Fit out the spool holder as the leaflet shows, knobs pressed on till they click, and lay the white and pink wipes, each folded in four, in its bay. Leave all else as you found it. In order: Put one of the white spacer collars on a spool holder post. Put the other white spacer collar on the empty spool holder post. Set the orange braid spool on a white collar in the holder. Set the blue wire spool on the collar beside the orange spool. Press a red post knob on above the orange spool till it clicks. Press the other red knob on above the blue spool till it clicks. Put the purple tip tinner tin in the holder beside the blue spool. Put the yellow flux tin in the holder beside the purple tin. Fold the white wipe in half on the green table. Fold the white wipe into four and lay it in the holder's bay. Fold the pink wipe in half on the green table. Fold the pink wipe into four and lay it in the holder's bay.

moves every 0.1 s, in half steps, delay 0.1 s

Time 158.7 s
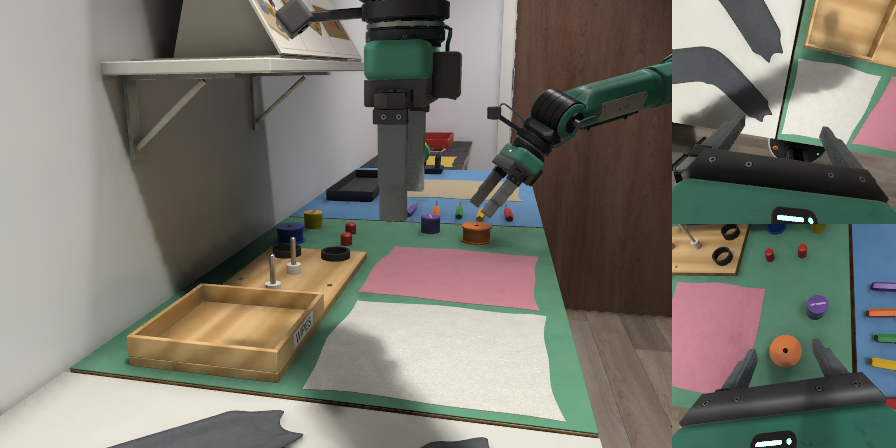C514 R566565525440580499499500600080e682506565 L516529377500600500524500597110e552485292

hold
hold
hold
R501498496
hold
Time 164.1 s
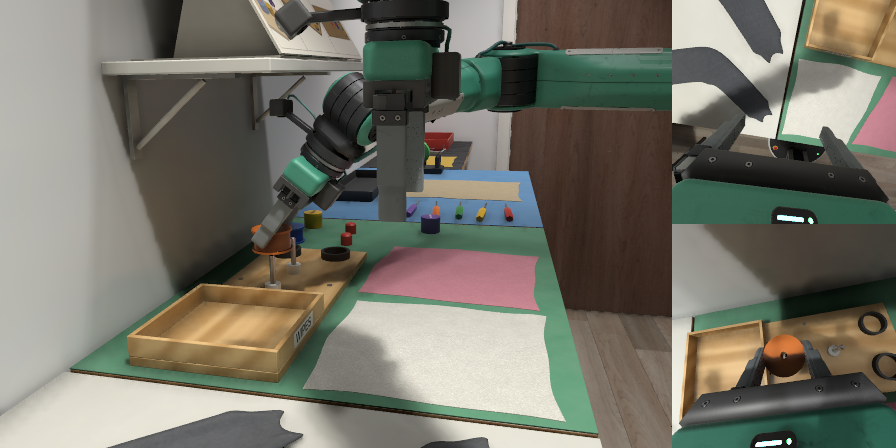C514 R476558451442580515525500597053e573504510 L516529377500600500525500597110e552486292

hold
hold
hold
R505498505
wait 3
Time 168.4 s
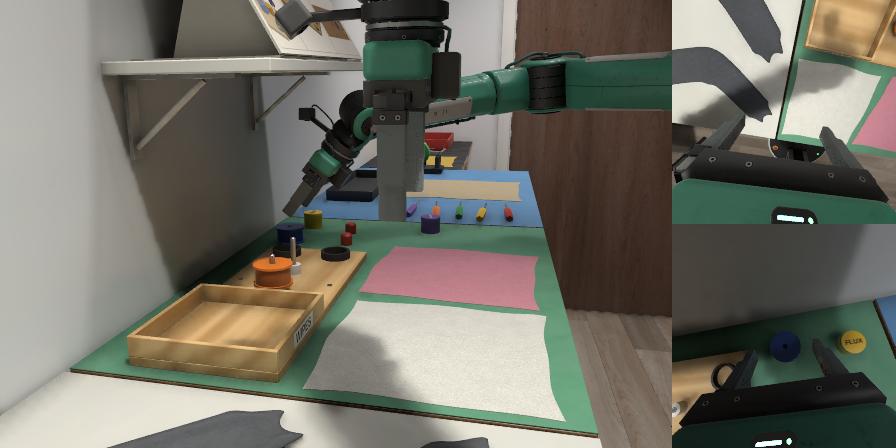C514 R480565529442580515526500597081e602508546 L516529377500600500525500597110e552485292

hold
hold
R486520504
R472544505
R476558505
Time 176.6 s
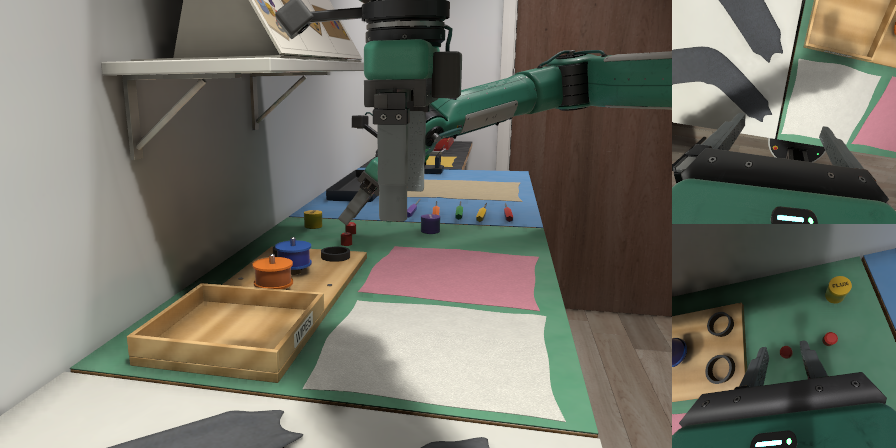C514 R504570522442580515526500597046e619507556 L516529377500600500525500597110e552486292

R494546501
R500528500
hold
hold
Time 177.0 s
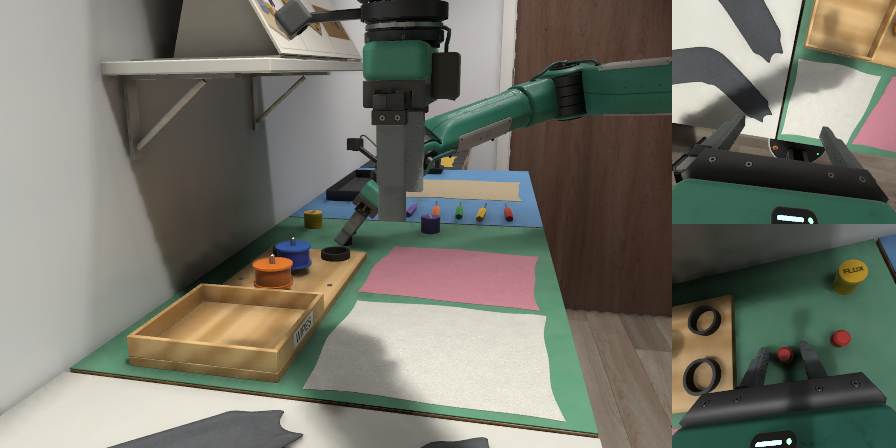C514 R503578523442580515526500597046e616512555 L516529377500600500525500597110e552486292

R502496500500500500460
R502496500500500500460
R502498500500500500460
hold
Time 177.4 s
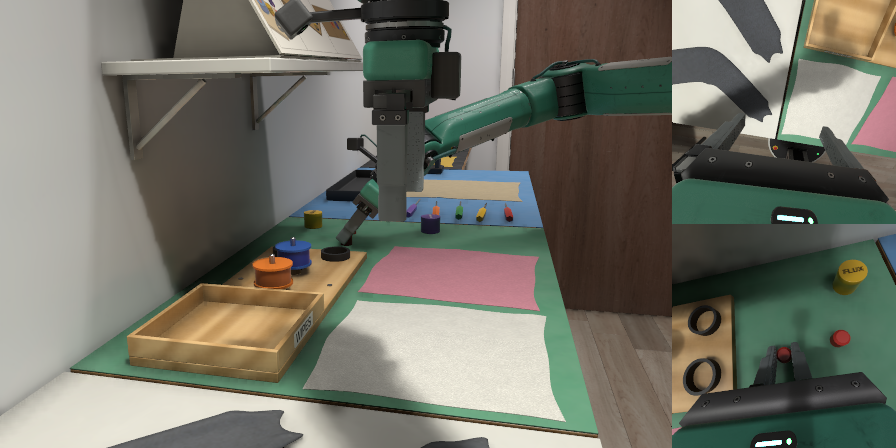C514 R503578523442580515526500597021e616512555 L516529377500600500525500597110e552486292

hold
hold
R502476498e496486499
R499452492e496478499
R492436471e483474492
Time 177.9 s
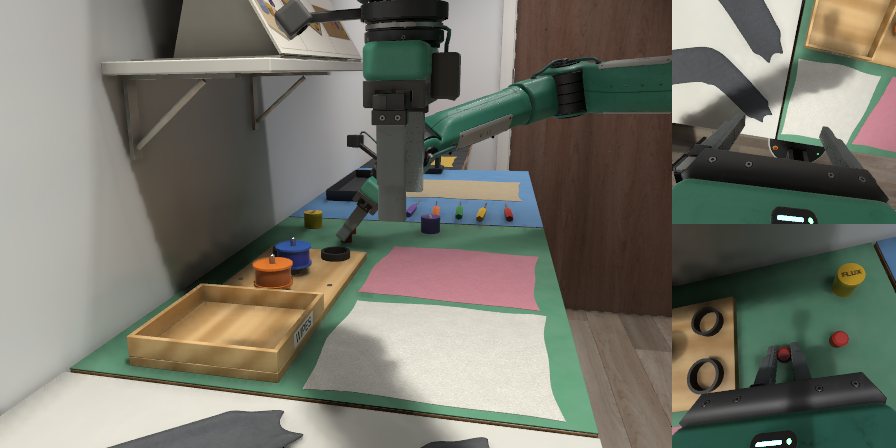C514 R502575522442580515526500597021e616511555 L516529377500600500525500597110e552486292

R483434448
R475446429
R467456413
R466468407
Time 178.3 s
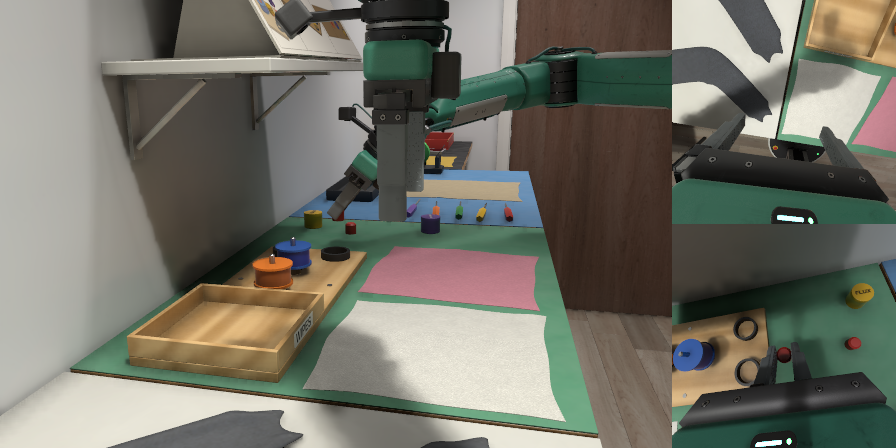C514 R498563510442580515526500597021e610505552 L516529377500600500525500597110e552486292

R466472407e433484448
R468476407
R468476405
R466480403
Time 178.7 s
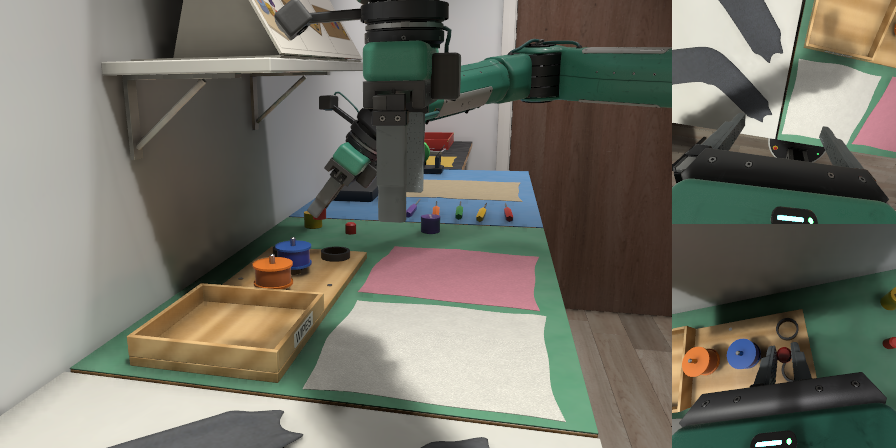C514 R490557490442580515526500597021e597502541 L516529377500600500525500597110e552486292

R466486405
R466490405
R466492405e444494424
R466492405
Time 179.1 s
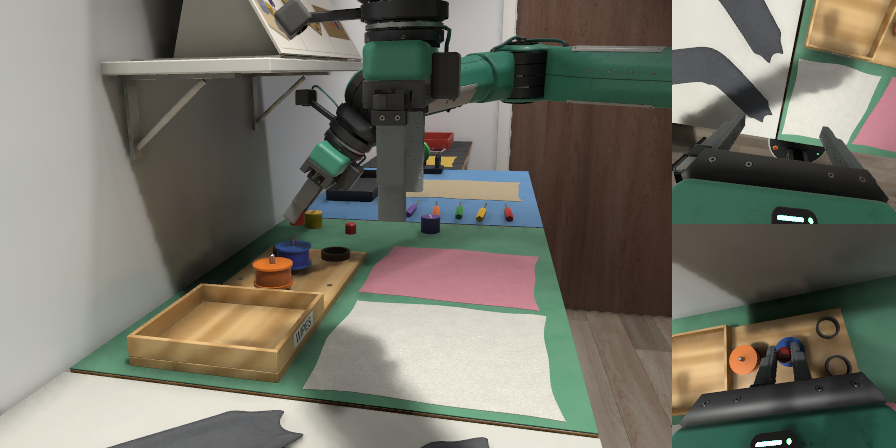C514 R482555469442580515526500597021e584502527 L516529377500600500525500597110e552486292

R471496413
R480508438
R487516463
R496520486
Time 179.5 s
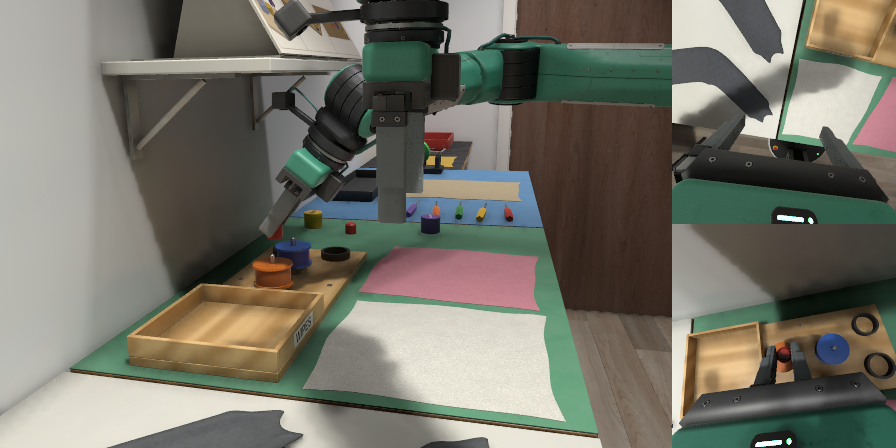C514 R477556453442580516526500597021e574502512 L516529377501600500525500597110e552486292

R500516498
R502508502
hold
hold
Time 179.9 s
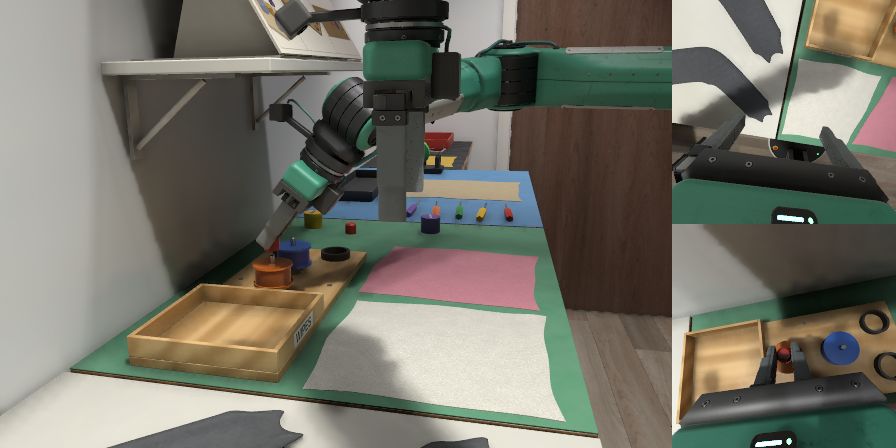C514 R476559451442580515526500597021e573504510 L516529377500600500525500597110e552486292

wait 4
R502498502
hold
hold
R502508502
R502518502
R500526502
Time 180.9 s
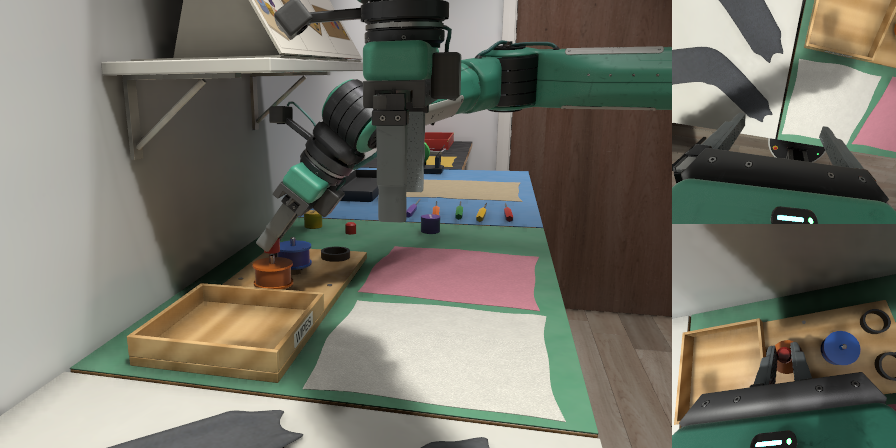C514 R476561452442580515526500597021e573504510 L516529377500600500525500597110e552486292

R500530502
R502532502
R502536502
R502538502
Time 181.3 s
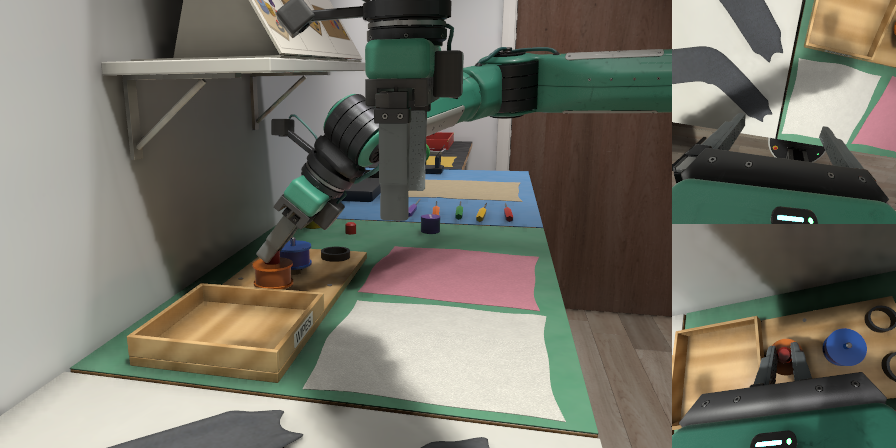C514 R476564452441579515526500597021e573507509 L517529377500600500525500597110e552486292

hold
hold
hold
R502514502
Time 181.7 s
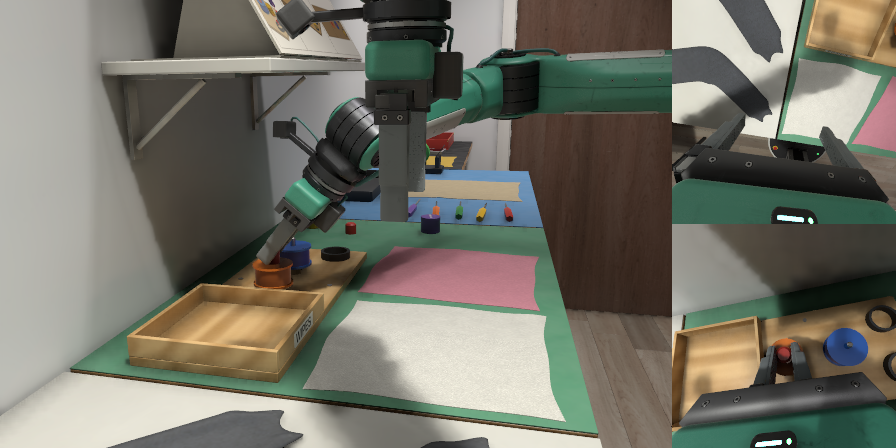C514 R476565452440578516526500597021e573508509 L517529377500600500525500597110e552486292

R502498502
R502496502
R502494502
hold
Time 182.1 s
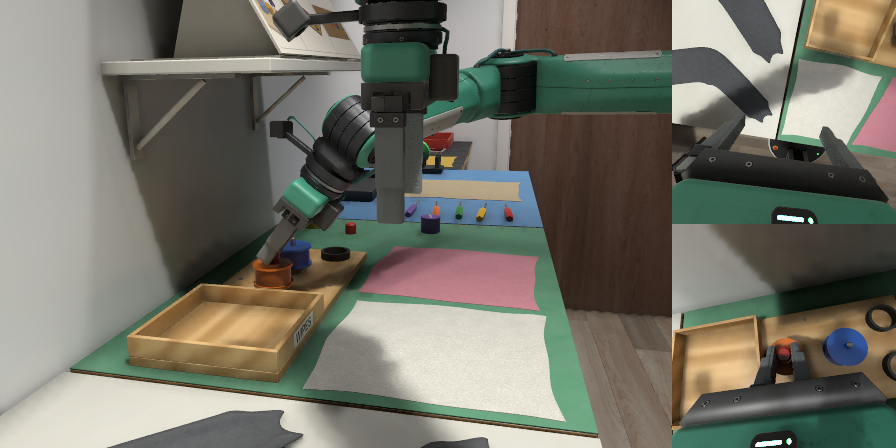C514 R476565452442580515526500597021e573507509 L516529377501600500524500597110e552486292

hold
R502494502500500500511
hold
hold
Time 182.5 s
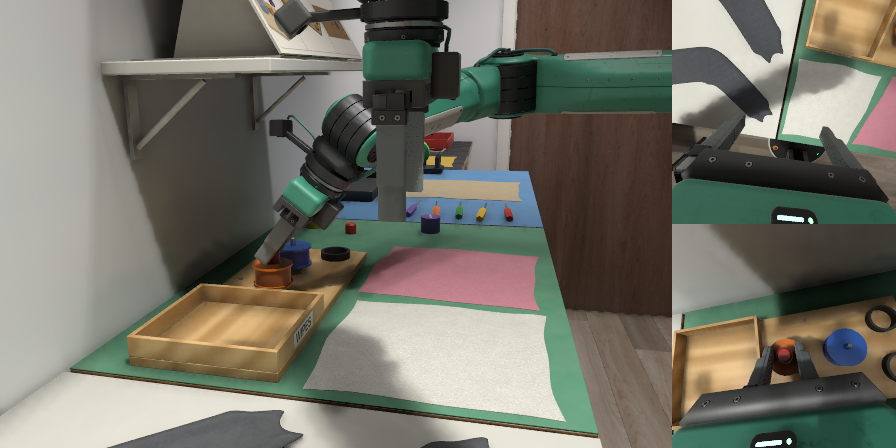C514 R476564452442580515526500597032e573507509 L516529377500600500525500597110e552486292

hold
R506496501
R520480500
R537464504500500500503
R544466533e523476543
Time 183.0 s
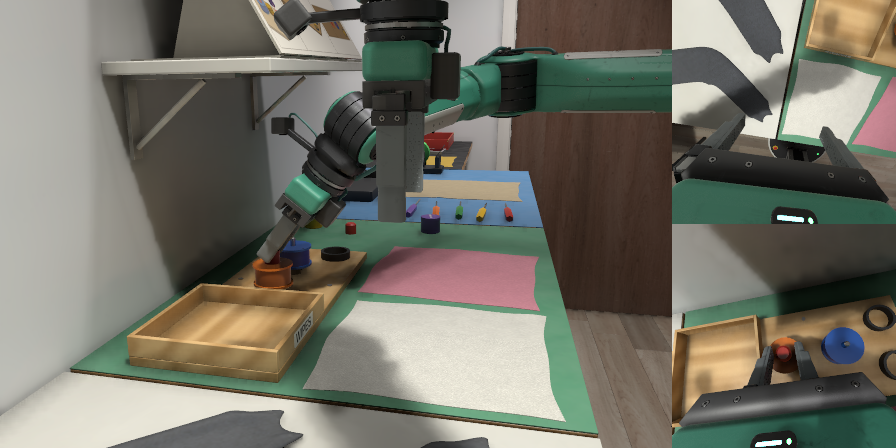C514 R477563452442580515526500597032e574506511 L516529377501600500525500597110e552486292

R545476569500500500504
R538490592
R529502601500500500503
R525506604
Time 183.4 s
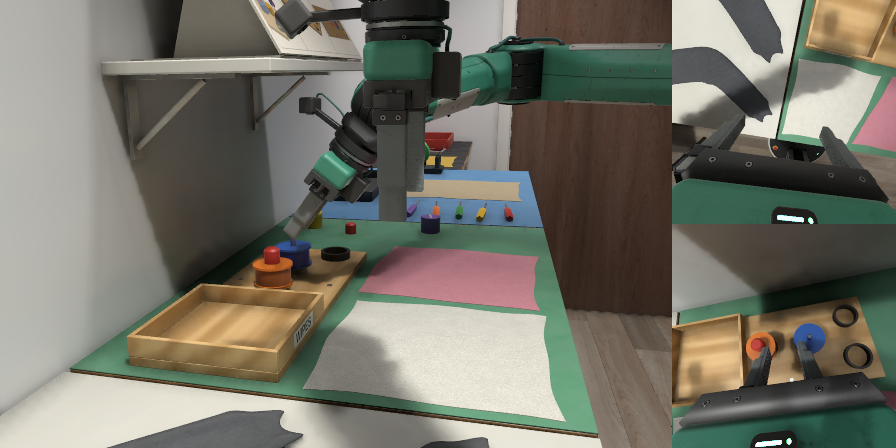C514 R486557464442580515526500597039e581502524 L516529377500600500525500597110e552485292

R525506602e556502566
R526506600e555502558
R526508600500500500504e557504555
R529510601e559510553
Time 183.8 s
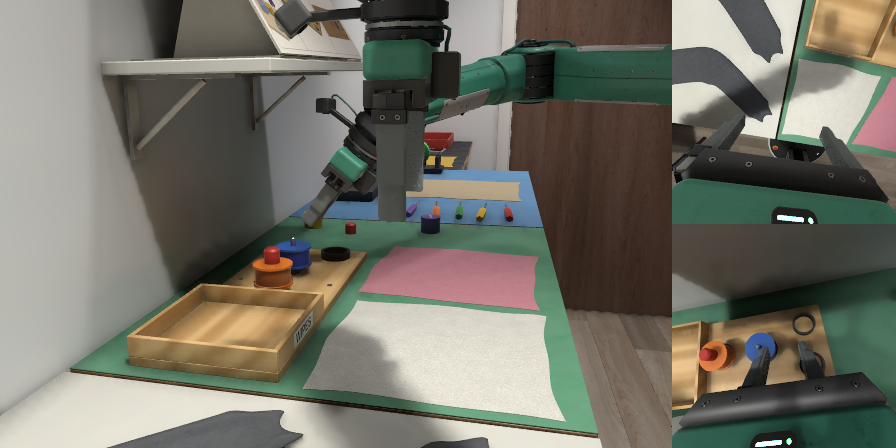C514 R491559486442580515525500597042e594503538 L516529377500600500524500597110e552486292

R529506601e560502549
R532512599
R530510599
R532510597
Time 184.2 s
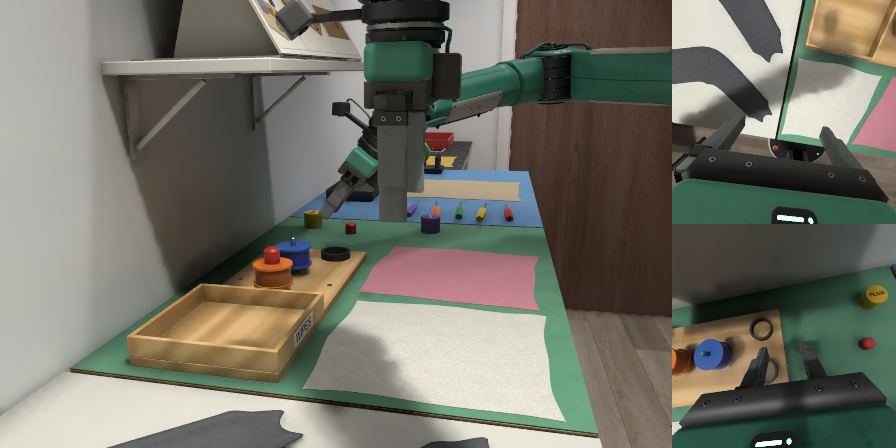C514 R497562508442580515525500597046e607504550 L516529377501600500525500597110e552486292

R534512599
R532510597e556506531
R530510593e552502526
R526508577e538504517
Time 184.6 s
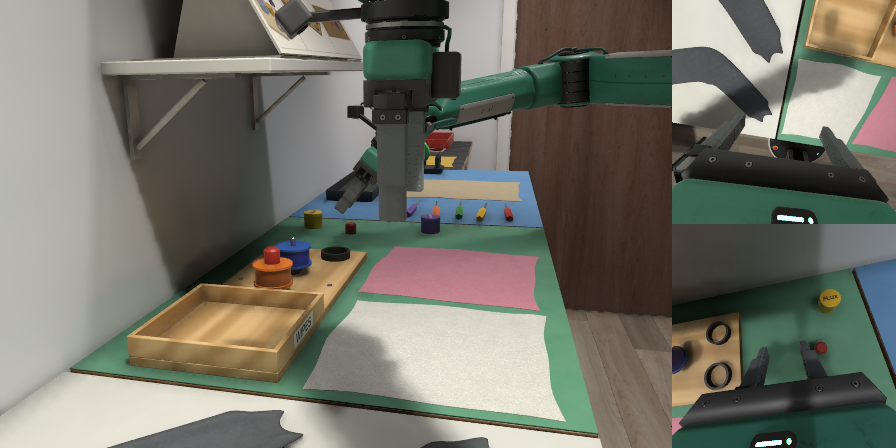C514 R504564530442580515525500597046e621506557 L516529377500600500525500597110e552485292

R521506558e528504513
R512502529e511502505
R505498507
hold
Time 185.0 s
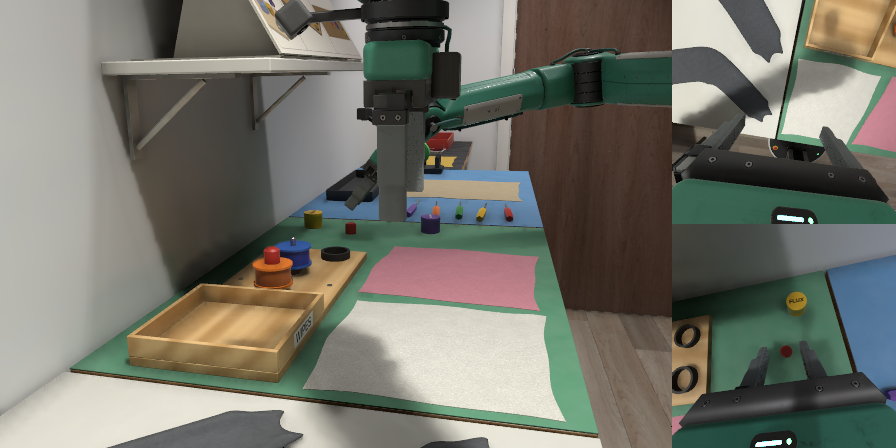C514 R508566543442580515525500597046e628506561 L516529377500600500525500597110e552486292

hold
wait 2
R500498498
R500498496
hold
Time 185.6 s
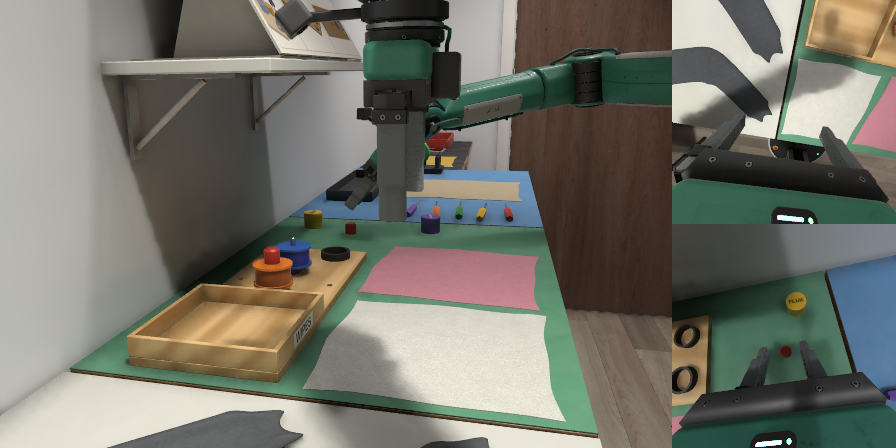C514 R508566542442580515526500597046e628506561 L516529377500600500525500597110e552486292

hold
hold
R494522499
R486548502
R488558501
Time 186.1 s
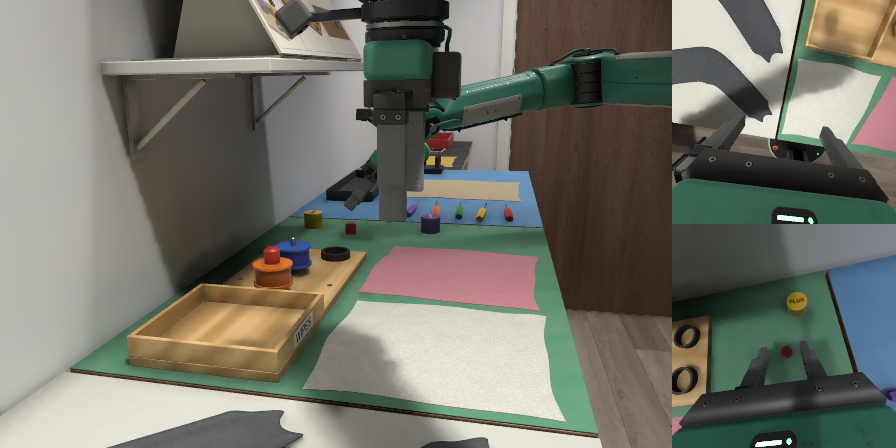C514 R507568542442580515526500597046e627507560 L516529377500600500525500597110e552486292

R494548501
R500528500500500502500
hold
hold
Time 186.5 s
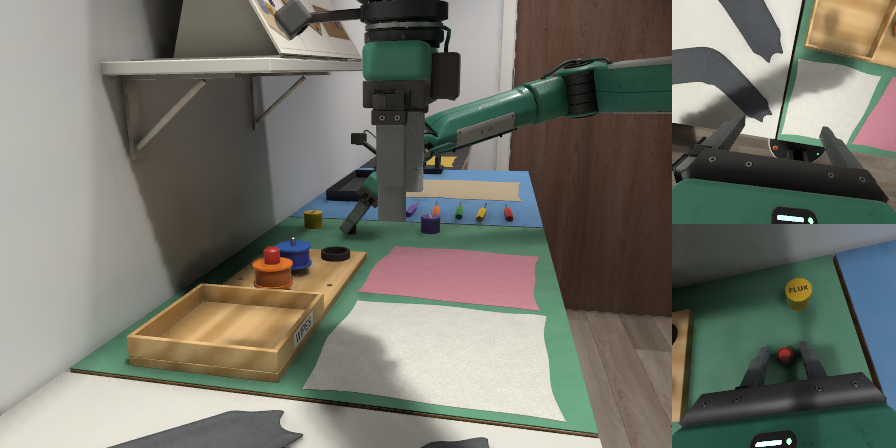C514 R505578543442580515525500597046e625511559 L516529377500600500525500597110e552486292

R500496498500500500460
R500496498500500500460
R502498498500500500464
hold
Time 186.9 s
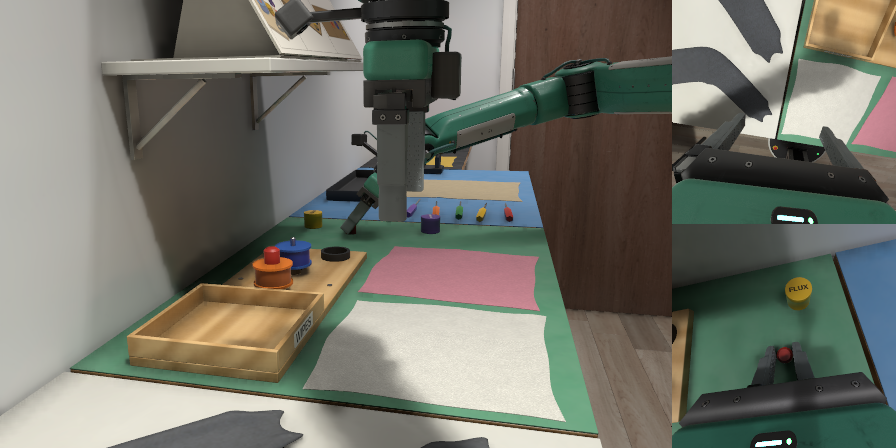C514 R505578543442580515525500597021e625511559 L516529377500600500525500597110e552486292

hold
hold
R502476498e494484499
R499454492e496480499
R493436475e487480496
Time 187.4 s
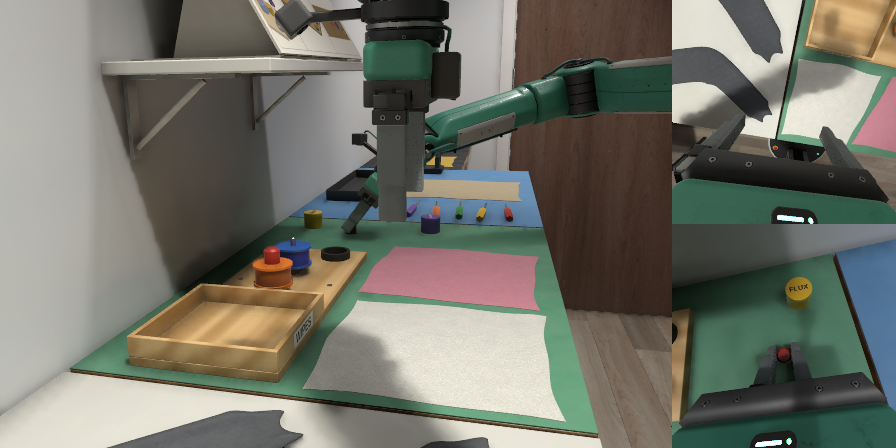C514 R505577542442580515525500597021e625510559 L516529377500600500525500597110e552486292

R488434453e475478491
R479444430e457484481
R473456415e444484473
R471468409e442484469
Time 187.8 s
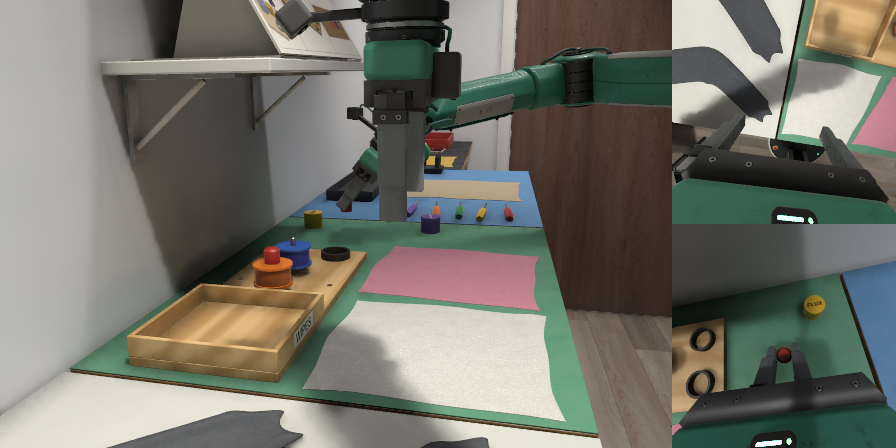C514 R502564533442580515525500597021e621505557 L516529377500600500524500597110e552485292

R470470407
R473472409
R472474407
R470480405
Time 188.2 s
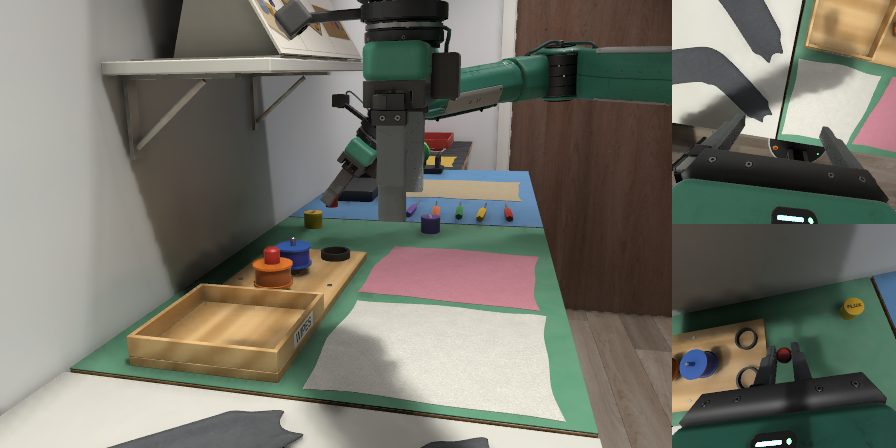C514 R495558513442580515526500597021e609502550 L516529377500600500525500597110e552486292

R470486405e435490448
R470490405
R470490407
R471492409
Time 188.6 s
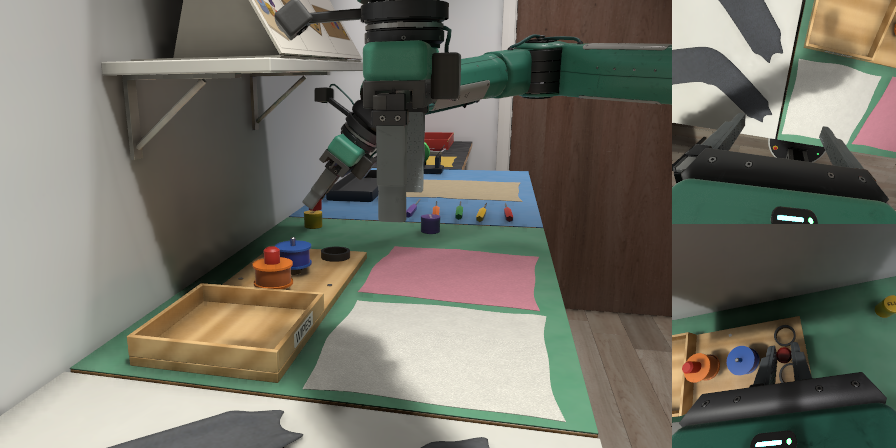C514 R488555493442580515526500597021e595500540 L516529377500600500525500597110e552486292

R474496417
R483508440
R489518463
R496522484
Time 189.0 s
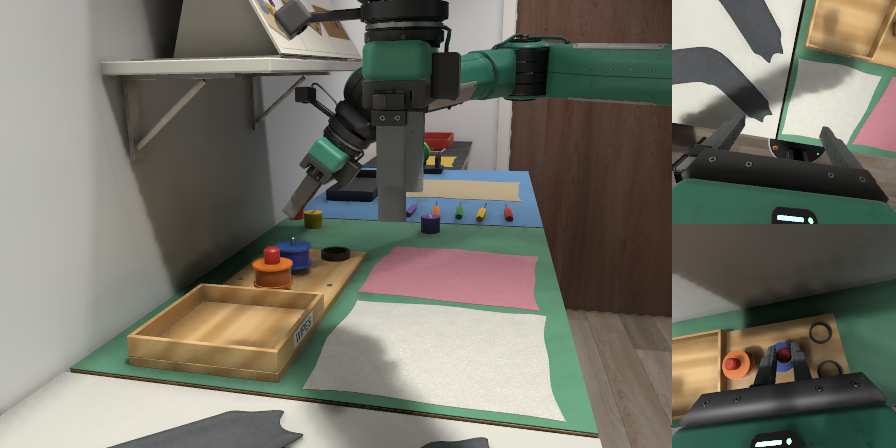C514 R483555475442580516526500597021e585501528 L516529377500600500525500597110e552486292

R502516498
R502508502
hold
hold
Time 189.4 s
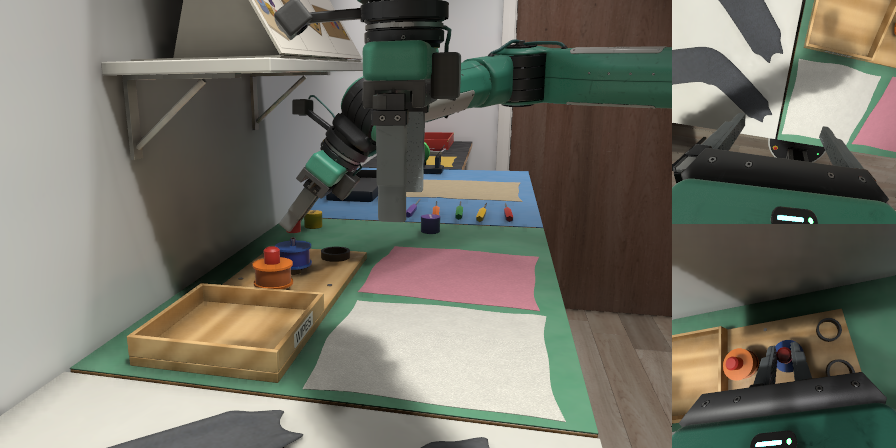C514 R482559473442580515526500597021e584503527 L516529377500600500525500597110e552486292

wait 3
R504498501
R504498503
hold
hold
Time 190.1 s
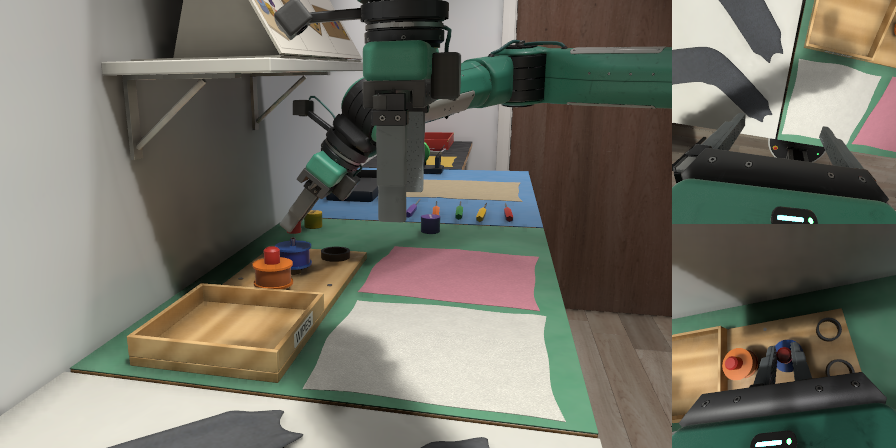C514 R482559473442580515526500597021e584503527 L516529377500600500525500597110e552486292

hold
R500508500e495502495
R498518500e491506489
R498528500
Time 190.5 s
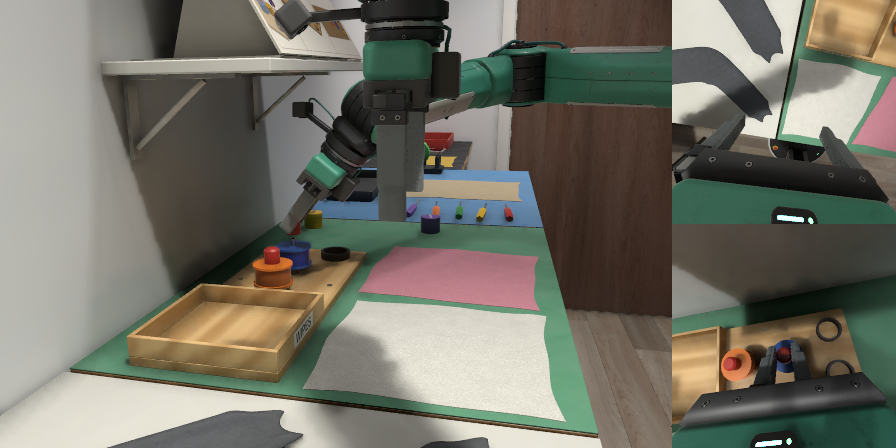C514 R482560473442580515526500597021e584503527 L516529377500600500525500597110e552486292

R500532500
R502532500
R502534500
R502538500
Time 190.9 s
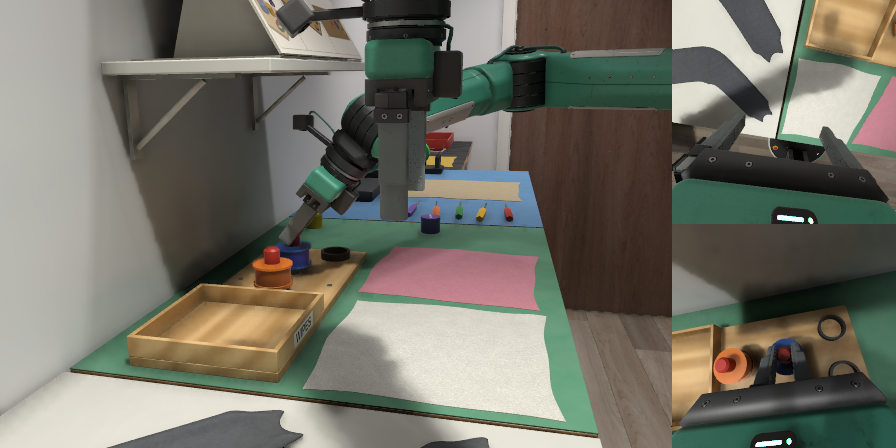C514 R481564474440579516526500597021e583505526 L517529377500600500525500597110e552486292

hold
hold
hold
R502528500
R502516500
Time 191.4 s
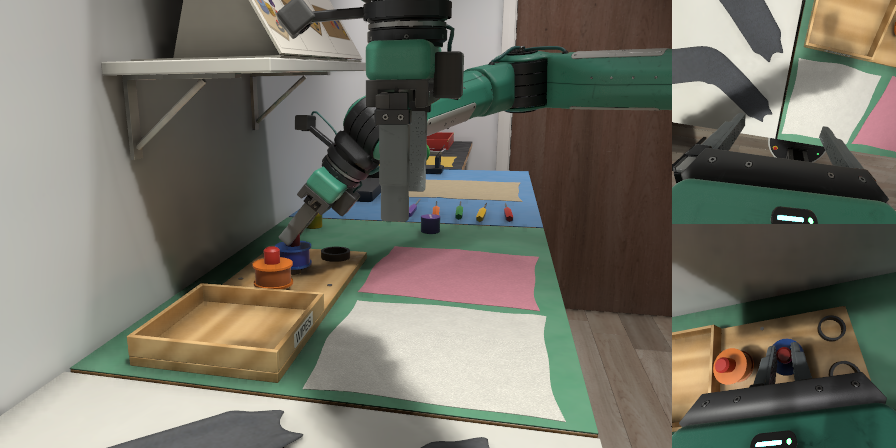C514 R481564474439578516526500597021e583506526 L517529377500600500525500597110e552486292

R502506498
R502498498
R502496498
R502494498
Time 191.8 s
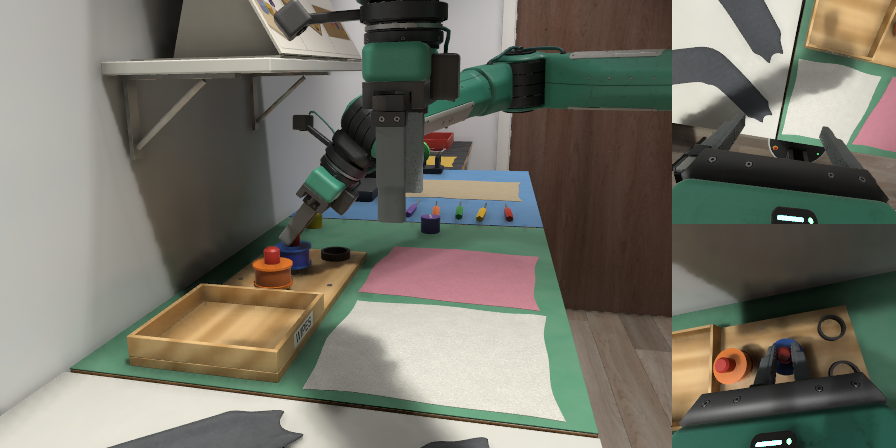C514 R481564474441579516526500597021e583506526 L516529377501600500525500597110e552486292

hold
hold
R502494498500500500511
hold
hold
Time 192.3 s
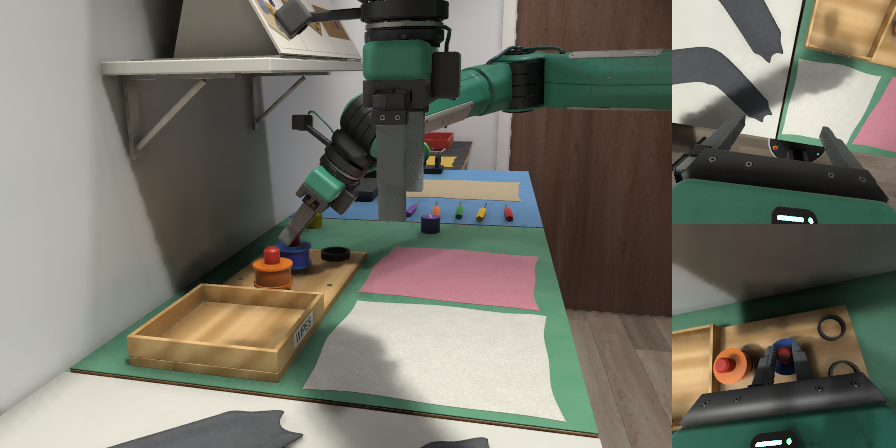C514 R481564473441580516526500597032e583505526 L516529377500600500524500597110e552486292

hold
R506494501
R522478499
R543464503500500500508
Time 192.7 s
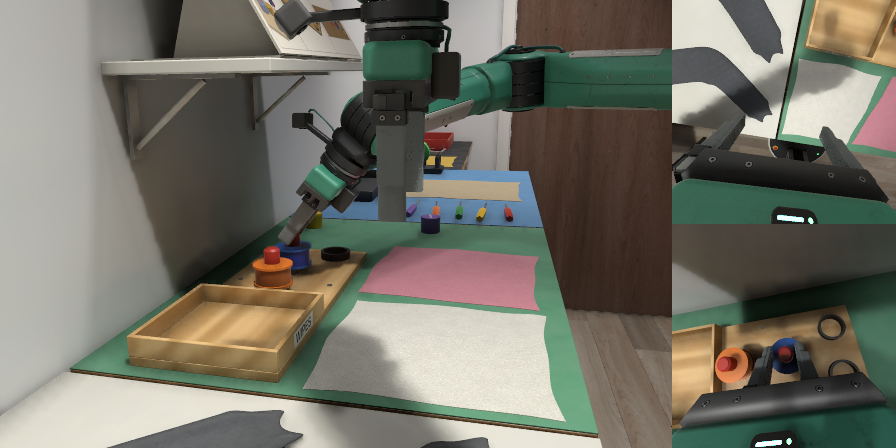C514 R482563473442580516526500597032e583505526 L516529377500600500524500597110e552486292

R564466530e540476547
R574482561500500500514
R575496583
R572506590500500498507
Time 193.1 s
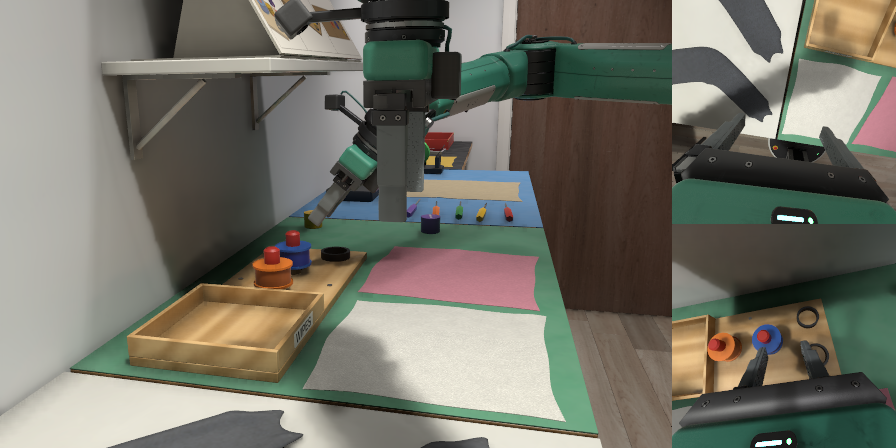C514 R495557482441579516526500597049e592501536 L516529377500600500525500597110e552486292

R570510590
R569510588500500500504e586500560
R571508588
R571508586500500500503
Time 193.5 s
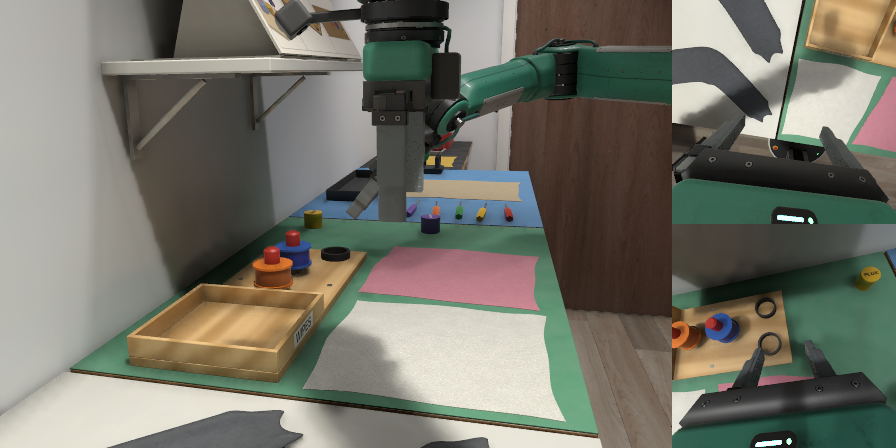C514 R510560501441579516525500597060e610502551 L516529377501600500525500597110e552486292

R573508586
R577510583e597506538
R576508581e603502534
R578508579e602504526
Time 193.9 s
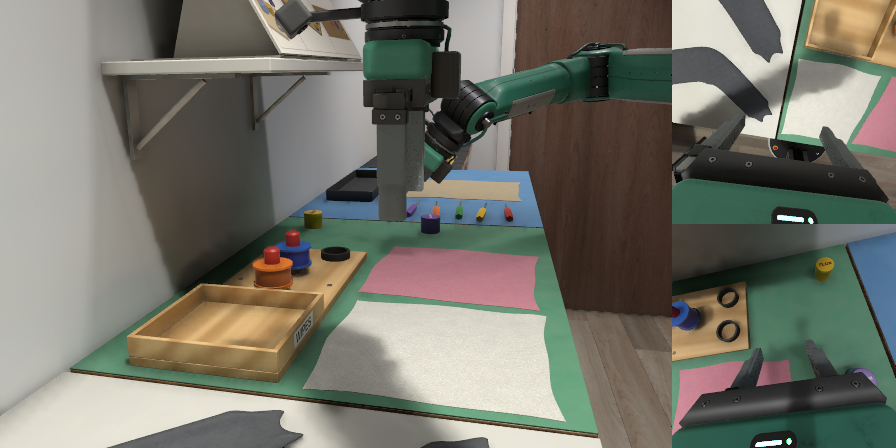C514 R526561520441580515525500597063e632504562 L516529377500600500525500597110e552486292

R578508579
R574506576
R564506565
R548504548
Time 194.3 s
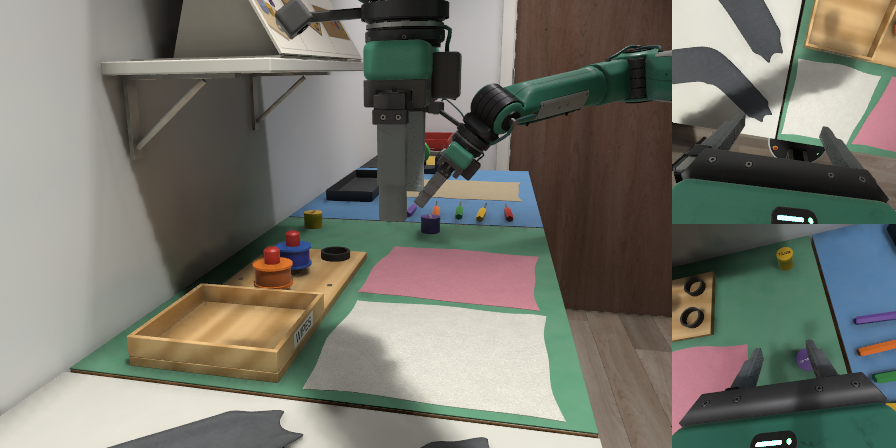C514 R542563537442580515525500597063e656505567 L516529377500600500525500597110e552486292

R525500525
R509500507
hold
hold
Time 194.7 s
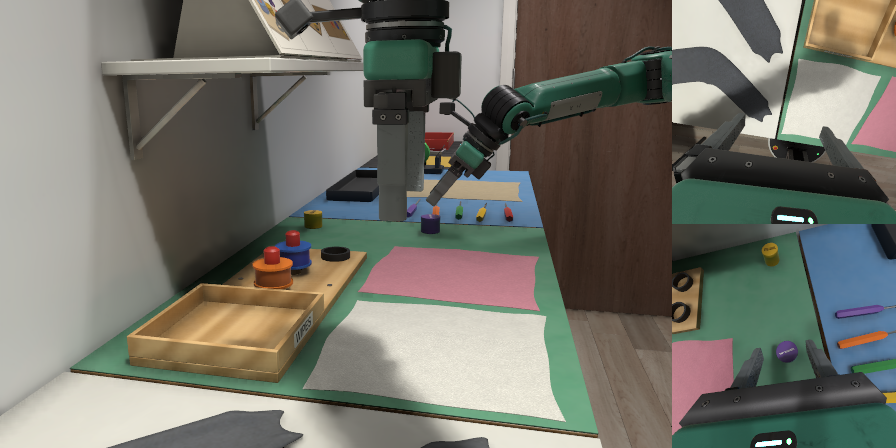C514 R547564542442580515525500597063e665506567 L516529377500600500524500597110e552486292

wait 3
R500496498
hold
hold
R502498498
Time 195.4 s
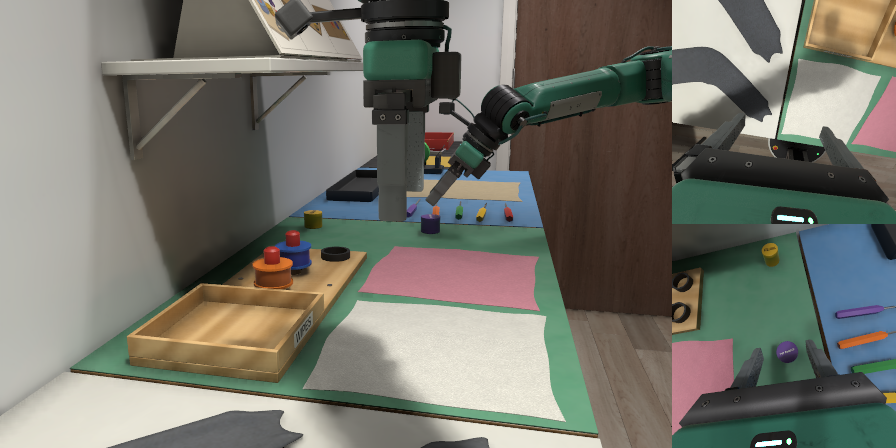C514 R547564542442580515525500597063e665506567 L516529377500600500525500597110e552486292

hold
R498510500
R490532503
R488548503
R492552503
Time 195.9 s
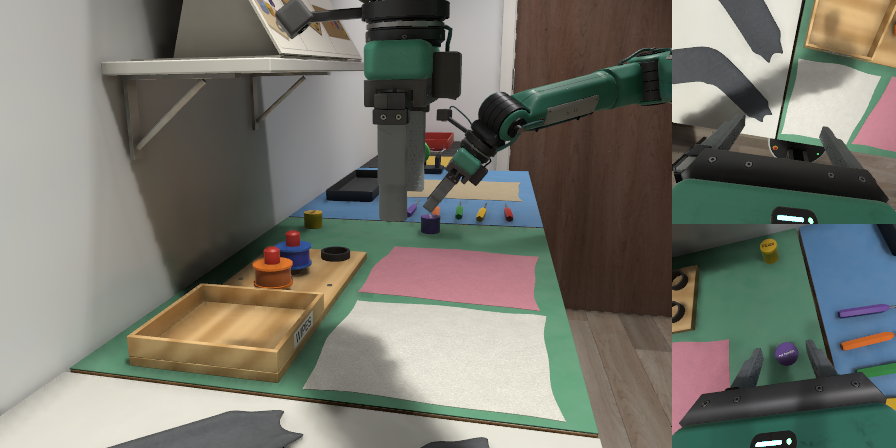C514 R545569542442580515525500597063e664506567 L516529377500600500525500597110e552486292

R498538500
hold
R504500498
hold
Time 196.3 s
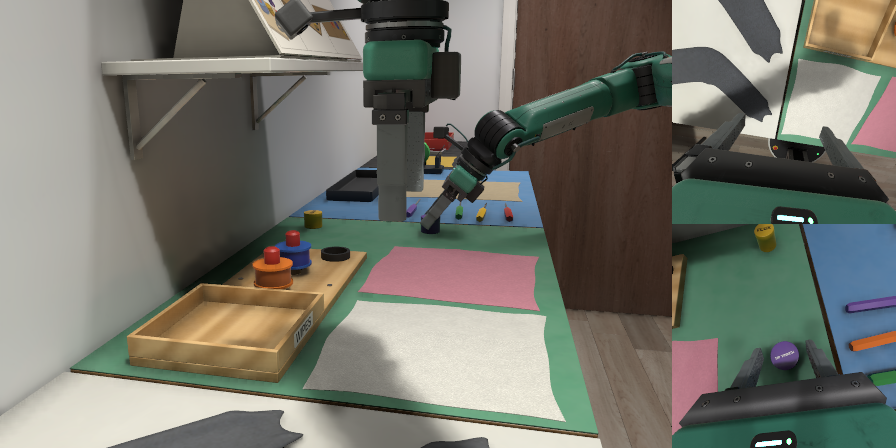C514 R545575543442580515525500597063e661508567 L516529377500600500525500597110e552486292

R502498500500500500460
R500498500500500500460
R502498498500500500460
R502498498500500500490
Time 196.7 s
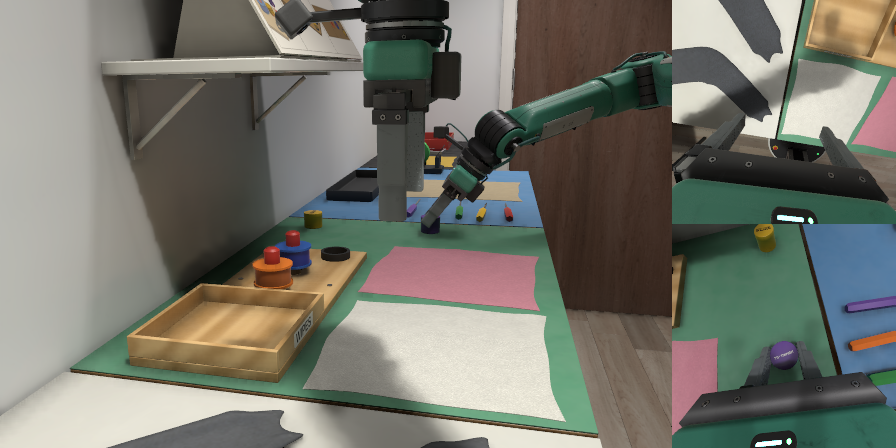C514 R545575543442580515525500597037e661508567 L516529377500600500525500597110e552486292

R502498498500500500490
R502498500500500500490
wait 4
R500476496
R493452493e490486501
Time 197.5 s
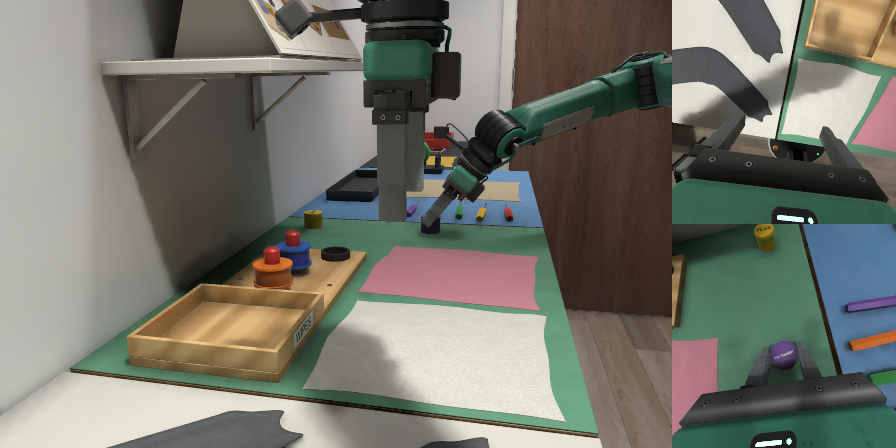C514 R545575543442580515525500597037e662508567 L516529377500600500525500597110e552486292

R471440479e466482500
R447444462e435482494
R427462449
R417480444
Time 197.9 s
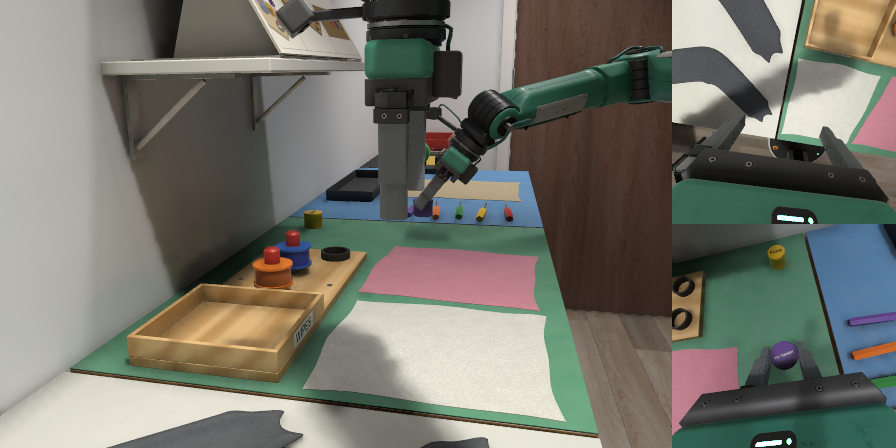C514 R539565539442580515525500597037e655505567 L516529377500600500524500597110e552485292

R414490442
R414490440
R414492440e395492465
R414494440
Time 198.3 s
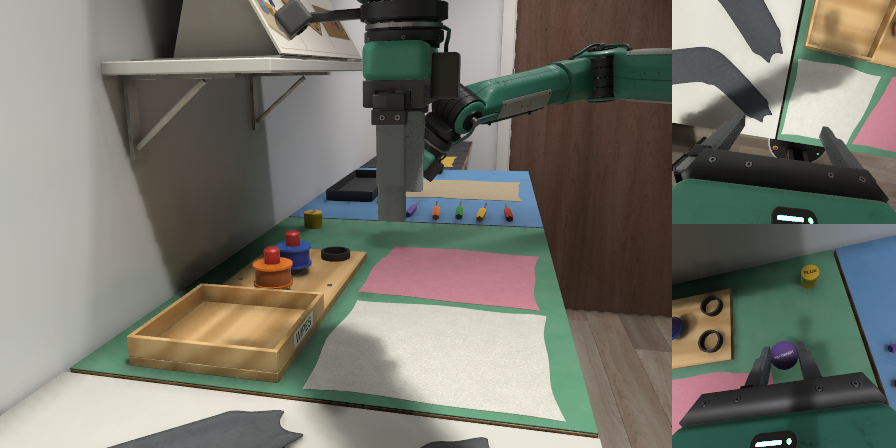C514 R520562526442580515525500597037e633504562 L516529377500600500525500597110e552486292

R414494442
R414498440
R414498440
R414500440e410498437
